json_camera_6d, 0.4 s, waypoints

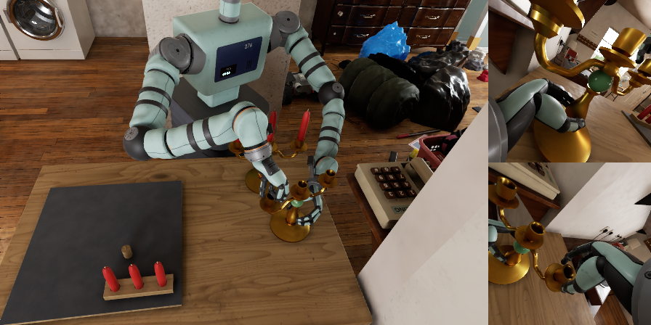R 69 84 774, -7 74 67, 67 54 -52, 16, tips 0 20 105, 25 58 106, 5 38 58. L 150 152 907, -86 47 -19, -48 -65 59, 31, tips 13 -15 105, 18 -58 105, 4 -60 105. Base. Camera 790, 7 -70 -71
{"right": {"position": [0.069, 0.084, 0.774], "rotation": [0.740, -0.412, 0.531, 0.669, 0.535, -0.516], "gripper": 0.016, "thumb": [0.000, 0.020, 0.105], "index": [0.025, 0.058, 0.106], "middle": [0.005, 0.038, 0.058]}, "left": {"position": [0.150, 0.152, 0.907], "rotation": [-0.154, -0.597, -0.788, -0.483, -0.650, 0.587], "gripper": 0.031, "thumb": [0.013, -0.015, 0.105], "index": [0.018, -0.058, 0.105], "middle": [0.004, -0.060, 0.105]}, "base": [0.000, 0.000, 0.000]}

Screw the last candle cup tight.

{"right": {"position": [0.069, 0.085, 0.774], "rotation": [0.740, -0.412, 0.531, 0.669, 0.535, -0.516], "gripper": 0.000, "thumb": [0.005, 0.033, 0.104], "index": [0.022, 0.044, 0.104], "middle": [0.005, 0.038, 0.057]}, "left": {"position": [0.149, 0.153, 0.908], "rotation": [-0.157, -0.597, -0.787, -0.482, -0.649, 0.588], "gripper": 0.016, "thumb": [0.010, -0.035, 0.100], "index": [0.017, -0.046, 0.102], "middle": [0.003, -0.052, 0.103]}, "base": [0.000, 0.000, 0.000]}
